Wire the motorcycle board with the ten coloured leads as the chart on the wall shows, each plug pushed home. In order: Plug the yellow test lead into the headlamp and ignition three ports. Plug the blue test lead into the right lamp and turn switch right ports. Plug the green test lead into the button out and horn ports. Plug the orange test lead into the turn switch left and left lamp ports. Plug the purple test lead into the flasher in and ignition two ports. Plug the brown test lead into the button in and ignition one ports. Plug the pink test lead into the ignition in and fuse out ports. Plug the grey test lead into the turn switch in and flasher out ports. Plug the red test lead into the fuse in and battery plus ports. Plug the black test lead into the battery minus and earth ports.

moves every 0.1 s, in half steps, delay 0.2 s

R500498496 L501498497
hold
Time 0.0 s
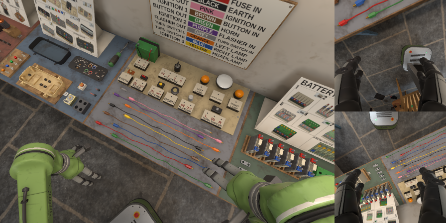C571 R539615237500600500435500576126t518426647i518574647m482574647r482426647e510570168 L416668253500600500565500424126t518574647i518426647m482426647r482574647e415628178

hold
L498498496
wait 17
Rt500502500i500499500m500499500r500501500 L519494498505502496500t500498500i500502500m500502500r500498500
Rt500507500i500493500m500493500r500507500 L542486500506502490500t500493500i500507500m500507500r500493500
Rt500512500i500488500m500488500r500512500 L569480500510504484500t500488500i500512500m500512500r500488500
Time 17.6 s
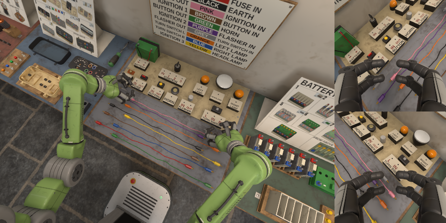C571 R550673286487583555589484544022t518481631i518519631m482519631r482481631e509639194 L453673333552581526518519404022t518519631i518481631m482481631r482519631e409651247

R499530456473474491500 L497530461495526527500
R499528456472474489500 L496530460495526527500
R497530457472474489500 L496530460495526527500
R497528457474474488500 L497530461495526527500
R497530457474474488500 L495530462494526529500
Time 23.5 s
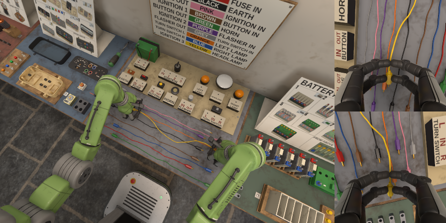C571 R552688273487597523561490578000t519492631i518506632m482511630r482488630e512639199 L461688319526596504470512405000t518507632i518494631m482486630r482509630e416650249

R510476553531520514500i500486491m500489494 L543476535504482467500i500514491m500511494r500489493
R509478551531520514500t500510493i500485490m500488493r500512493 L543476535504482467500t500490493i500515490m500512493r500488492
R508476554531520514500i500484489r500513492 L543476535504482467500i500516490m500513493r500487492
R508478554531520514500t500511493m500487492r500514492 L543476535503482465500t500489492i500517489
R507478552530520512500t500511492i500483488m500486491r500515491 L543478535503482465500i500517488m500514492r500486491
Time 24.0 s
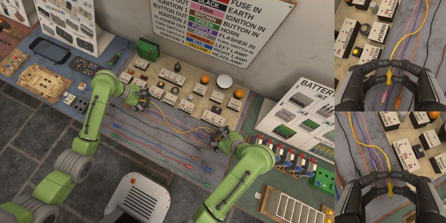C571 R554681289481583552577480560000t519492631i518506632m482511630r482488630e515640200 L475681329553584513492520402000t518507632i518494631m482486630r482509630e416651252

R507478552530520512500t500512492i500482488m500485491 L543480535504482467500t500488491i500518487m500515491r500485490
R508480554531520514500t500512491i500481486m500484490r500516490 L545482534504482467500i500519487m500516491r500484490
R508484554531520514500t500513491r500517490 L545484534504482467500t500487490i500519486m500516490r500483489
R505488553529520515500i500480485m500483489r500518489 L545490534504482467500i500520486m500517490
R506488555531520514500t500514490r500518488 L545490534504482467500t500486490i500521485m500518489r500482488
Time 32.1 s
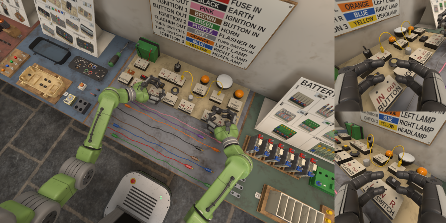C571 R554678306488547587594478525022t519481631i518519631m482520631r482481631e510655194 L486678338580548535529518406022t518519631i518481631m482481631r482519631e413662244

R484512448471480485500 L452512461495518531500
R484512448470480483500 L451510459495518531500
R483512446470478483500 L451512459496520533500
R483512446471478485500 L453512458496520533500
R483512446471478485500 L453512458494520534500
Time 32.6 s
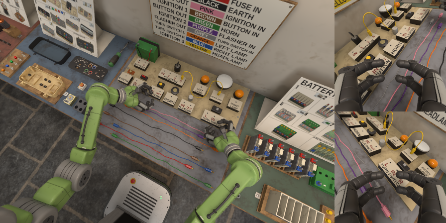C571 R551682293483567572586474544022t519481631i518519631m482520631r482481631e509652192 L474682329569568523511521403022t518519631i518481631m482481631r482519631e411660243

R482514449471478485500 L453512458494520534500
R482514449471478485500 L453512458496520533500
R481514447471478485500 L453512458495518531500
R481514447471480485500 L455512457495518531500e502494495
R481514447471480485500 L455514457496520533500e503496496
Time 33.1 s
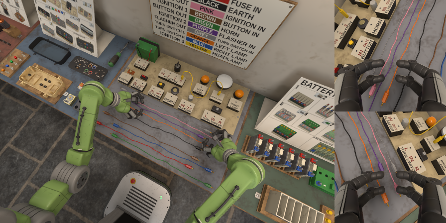C571 R546686277483586547571477567022t519481631i518519631m482520631r482481631e507649191 L460686317547588510489517402022t518519631i518481631m482481631r482519631e410657241

R482514449470478483500 L455514457496520533500
R482514449471478485500 L453514458494520534500
R481514447471478485500 L453514458494520534500
R481514447471480485500 L455514457495520531500
R480514450471480485500e493498499 L454514455495520531500e498482477
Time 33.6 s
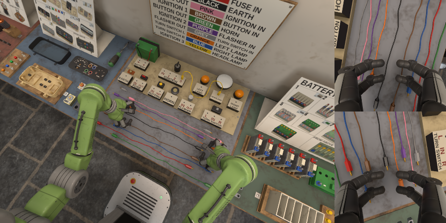C571 R543690264489596524557486581022t519481631i518519631m482520631r482481631e504647189 L448689307524597502472509404022t518519631i518481631m482481631r482519631e410656238

R481514451471480485500 L456514459495518531500
R485512459476482487500 L464512466495514527500
R489510468482488491500 L475510476496510520500
R495504485 L487504486498506510500
R497502495496498500500
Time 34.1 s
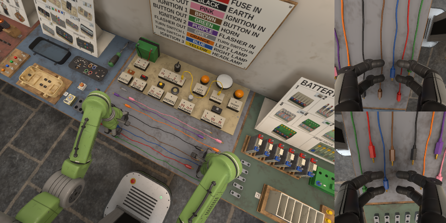C571 R540693252500600502543498590022t519481631i518519631m482520631r482481631e500647187 L438693298500600497459497409022t518519631i518481631m482481631r482519631e410653232

hold
hold
L499500498
hold
R498502496 L499502498
R497508495502498499500 L499510498
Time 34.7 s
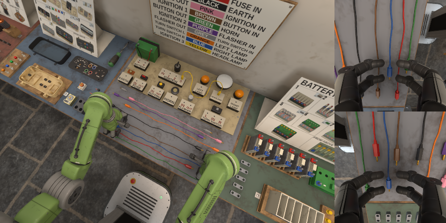C571 R539693252500600500542500591022t519481631i518519631m482520631r482481631e500647188 L437693298499600497458496409022t518519631i518481631m482481631r482519631e409653232

R499518494 L499518498
R498526492500498500500 L499526498
R499526494500498500500 L500528500
R498522496 L499522498
R499514498 L499514498
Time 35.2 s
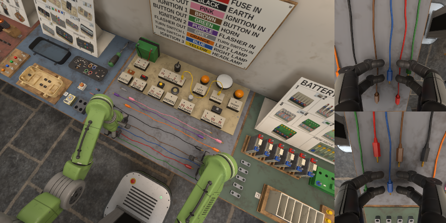C571 R539698251500600500541500591022t519481631i518519631m482520631r482481631e499649186 L437698298499600496458496409022t518519631i518481631m482481631r482519631e409656231

hold
hold
hold
hold
hold
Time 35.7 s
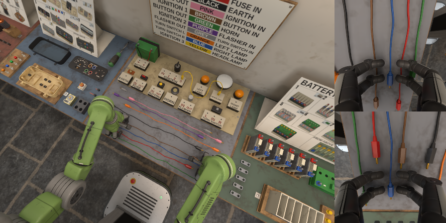C571 R539700251500600500540500591022t519481631i518519631m482520631r482481631e499650186 L437700298499600497458496409022t518519631i518481631m482481631r482519631e409657231

hold
R500500500 L499502498
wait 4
Rt500505500i500495500m500495500r500505500 Lt500495500i500505500m500505500r500495500
hold
Ri500495500m500495500r500505500 Li500505500r500495500
Rt500503500i500495500m500495500r500505500 Lt500497500i500505500m500505500r500494500
Ri500495500m500495500r500505500 Lt500497500i500505500m500505500r500495500
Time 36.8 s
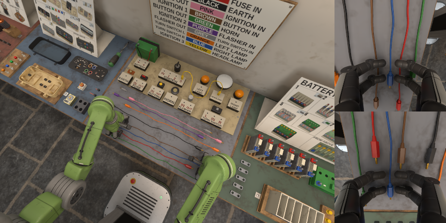C571 R539700251500600500540500591013t519486631i518515631m482515631r482485631e499650186 L437700298499600497458497409014t518515631i518485631m482485631r482515631e409657231

Rt500503500i500495500m500495500r500505500 Li500505500m500505500r500494500
Rt500503500i500495500m500500499r500500499 Lt500497500i500505500m500500499r500500499
Rt500504500i500495500 Lt500496500i500505500m500499499
Rt500504500i500495500 Lt500496500i500505500
Rt500504500i500495500 Lt500496500i500505500
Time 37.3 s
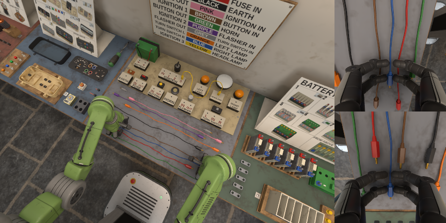C571 R539700251500600500540500591001t519490631i518507631m482514631r482486631e499650186 L437700298499600497458497409002t518510631i518492631m482486630r482514631e409657231

Rt500504500i500495500 Lt500496500i500505500
Rt500505499i500494499 L499502498t500496500i500506500
Rt500500499i500498499 Lt500500499i500504499
Rt500506495i500490493m500491496r500509496 Lt500496496i500507495m500506497r500494497
Rt500504496i500492495m500494497r500506497 Lt500495496i500508494m500507497r500493497
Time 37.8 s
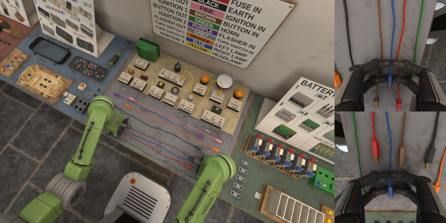C571 R539700251500600501540500591000t519492632i518506632m482514631r482486631e499650186 L437700298499600497458497409000t518508632i518494632m482486630r482514631e409657231

Lt500495497i500507496m500505498r500494498
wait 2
R500482500r500505498 L501488497
R503464505503502501500 L504474498499498498500
R510456517511508504500 L521460501500496491500
R518460529520514508500t500506497m500495498r500506498 L537456504499494485500i500508495m500505498r500495497
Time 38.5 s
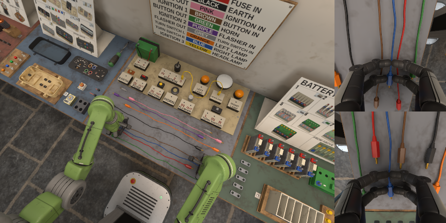C571 R539698251500600501541499591000t519491631i518505631m482512630r482488630e500649186 L438699298499600497458496409000t518509631i518495631m482488630r482511630e409656231

R525468539523518511500t500506496i500491495m500494497r500506497 L555462505499494479500t500494497m500506498r500494497
R531478545526520512500t500507496i500490494m500493497r500507497 L568472507496492473500t500494496i500509494m500507497
R530482548528522513500i500489493m500492496r500508496 L575478508496490469500t500493496i500510494m500508496r500493496
R530482548530522512500t500507495m500491496r500509495 L576478510498490468500i500511493r500492495
R530482548530522512500t500508495i500488492m500490495 L575478508498490468500t500492495i500512492m500509495r500491495
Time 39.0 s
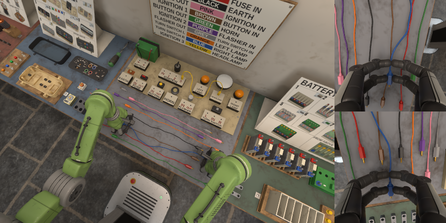C571 R545690261493598519554488583000t519492631i518505631m482512630r482488630e504647190 L451690299516599495464501407000t518508631i518495631m482488630r482511630e411651236

R529482546530520512500t500509494i500487491r500510494e511506504 L574476507498490468500i500513492m500510495r500490495e506488508
R529482546530522512500i500486491m500489494r500511494e516508506 L574478507498488468500t500491494i500513491m500511494r500489494
R527482547528522513500i500485490m500488493r500512493e517512507 L574478507499488470500i500514491e504502503
R528484549528522513500t500510494r500513493 L574480507498490468500t500490494i500515490m500513493r500487493
R530480550530522512500t500511493i500484489m500487492r500514492 L575476508498490468500t500490493i500516489m500513492r500487492
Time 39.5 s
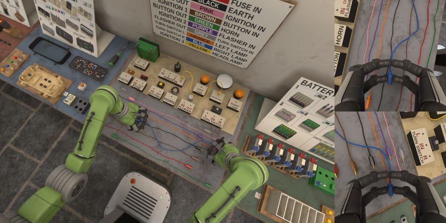C571 R553685275488588545571476566000t519492631i518505631m482511630r482488630e509648192 L472684302543590496474508404000t518508631i518495631m482488630r482511630e413651238

R529484546529522510500t500511492i500483488m500486491 L575478508498490468500t500489493m500514492r500486492
R527484547529522510500t500511492i500482488m500485491r500515491 L575478508498490468500t500488492i500517488m500515491r500485491
R527482547530522512500t500512491i500482487m500484490r500516490 L575478508498488468500i500518487r500484490
R527482547530522512500i500481487 L574478507498488468500t500488491i500519487m500516490
R526482550530522512500t500513491i500480486m500483489r500517489 L574480507498490468500t500487491i500520486m500517489r500483489
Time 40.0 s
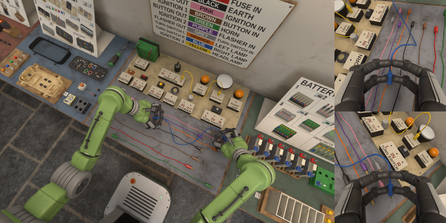C571 R560681289489573568585471545000t519492631i518505631m482511630r482489630e513650194 L492678305565576498485510402000t518508631i518495631m482488630r482511630e416652240

R526484550528522513500i500480485r500518488 L575478508498490468500t500487490i500520485m500518488r500482488
R526484550528522511500t500514490i500479484m500482488r500519488 L573478509499488470500t500486490i500521484m500519488
R525484548529522510500i500478483m500481487r500520487 L575478508499488470500t500485489r500481487
R523484549530522512500t500515489m500480487 L574478507498488468500i500522483m500520487r500480487
R523484549530522512500i500477482m500479486r500521486 L574478507498488468500i500523482m500521486r500479486
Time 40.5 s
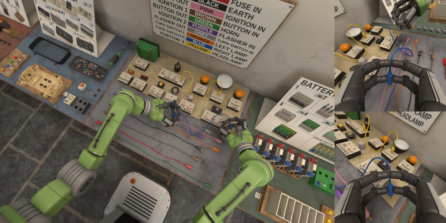C571 R568676302497553585594474520000t519493631i518505631m482511630r482489630e515652196 L513672307583556504498510401000t518508631i518495631m482488630r482511630e420654242

R526486550529522510500t500516488i500476481 L574478507500488467500t500484488
R526490550529522510500m500478485r500522485 L575478508500490467500i500524481m500522485r500478485
R524490551528522513500t500516487i500475479m500477484r500523484 L575480508498490468500t500483487i500525480m500523484r500477484
R522490551528522513500t500517487i500474479r500524483 L575478508499488470500i500525479
R522488551530522512500i500474478m500476483 L576478506499488470500t500482486i500526479m500524483r500476483
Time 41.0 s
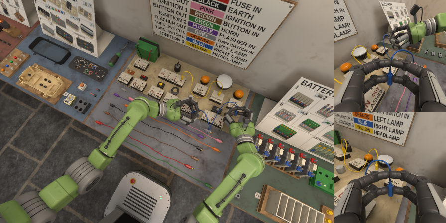C571 R576672316509530595598483496000t519493631i518505631m482511630r482488630e517654201 L533666309595531510509507401000t518508631i518495631m482488630r482511630e426656244

R522492550529522510500 L573482505499488470500
R519502544525520510500 L563496506499490474500
R516514539520518510500 L546514504499492479500
R509530524514512507500 L525528501i500526478
R503536510 L507532501500496496500
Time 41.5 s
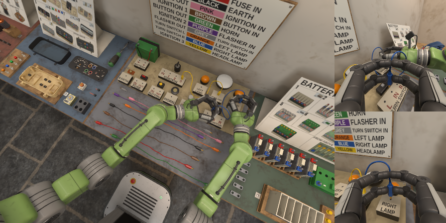C571 R583670329524509597597497476000t519493631i518505631m482511630r482489630e520656209 L552662312598508518518501402000t519507631i518495631m482488630r482511630e435656247

R496528502 L499518498
R496510502 L496504497
R496504500500502500500
R496500502
hold
